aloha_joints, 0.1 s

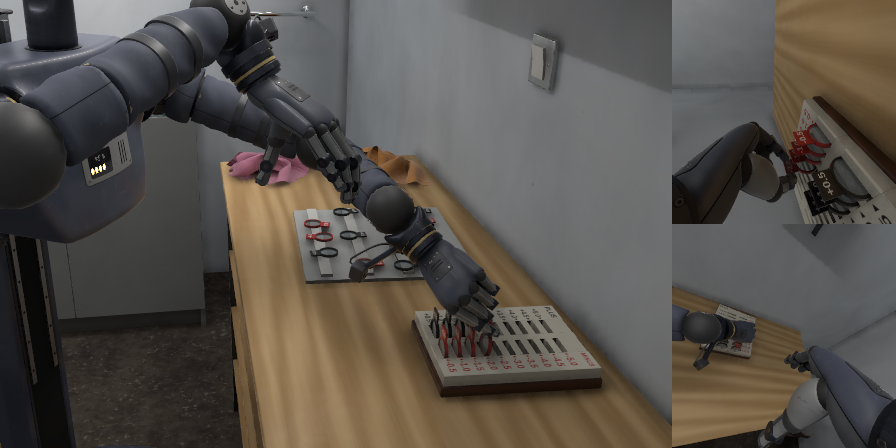R joints 107 40 -77 116 -104 97 -107, 494 -119 314, 0 0 -100, 100 0 0, 96, tips 15 -12 123, 21 106 124, 4 106 125, -13 107 122, -28 104 102. L joints 68 19 -78 76 27 -44 -10, 728 24 77, 69 28 -67, -40 92 -2, 9, tips 15 -30 124, 15 -63 125, 7 -44 64, -10 -42 57, -22 -41 52. Torso joints 639. Base. Camera 782 -933 627, -27 88 -39, 95 30 3
[1.194, 0.325, -1.359, 1.321, 0.476, -0.762, -0.166, 0.09, 0.015, -0.030, 0.124, 0.015, -0.063, 0.125, 0.007, -0.044, 0.064, -0.010, -0.042, 0.057, -0.022, -0.041, 0.052, 1.859, 0.704, -1.336, 2.026, -1.815, 1.686, -1.867, 1.00, 0.015, -0.012, 0.123, 0.021, 0.106, 0.124, 0.004, 0.106, 0.125, -0.013, 0.107, 0.122, -0.028, 0.104, 0.102, 0.639, 0.000, 0.000, 0.000]

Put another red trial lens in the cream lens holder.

[1.179, 0.328, -1.358, 1.344, 0.451, -0.776, -0.146, 0.10, 0.015, -0.029, 0.124, 0.015, -0.065, 0.125, 0.007, -0.044, 0.064, -0.010, -0.042, 0.058, -0.021, -0.041, 0.052, 1.859, 0.704, -1.336, 2.025, -1.815, 1.686, -1.867, 1.00, 0.015, -0.012, 0.123, 0.021, 0.106, 0.124, 0.004, 0.106, 0.125, -0.013, 0.107, 0.122, -0.028, 0.104, 0.102, 0.639, 0.000, 0.000, 0.000]
